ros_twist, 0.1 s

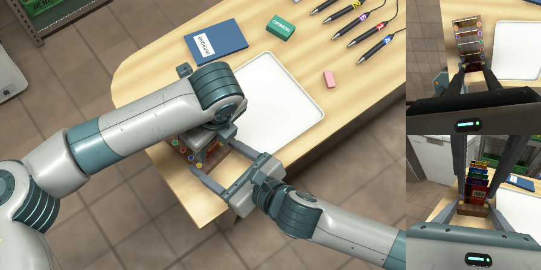R 661 166 25, 49 69 -53, 82 -58 0, 88. L 661 166 88, 0 0 -100, 81 -58 -1, 53. Camera 369 138 936, 35 5 -94, 17 -99 0

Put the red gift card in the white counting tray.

right_twist: {linear: {x: 0.000, y: 0.000, z: 0.000}, angular: {x: 0.00, y: 0.00, z: 0.00}}
right_gripper: {position: 0.084}
left_twist: {linear: {x: -0.003, y: -0.002, z: 0.000}, angular: {x: -0.02, y: 0.02, z: 0.00}}
left_gripper: {position: 0.049}
